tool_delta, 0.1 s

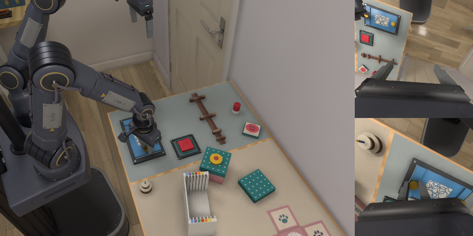R -111 904 639, 0 100 0, -77 0 63, 25. L -131 616 981, 0 100 0, -54 0 84, 110. Base. Camera 1794, 0 76 66, 100 0 0

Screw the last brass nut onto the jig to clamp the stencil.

R500500501500500556475 L500500500500500500500
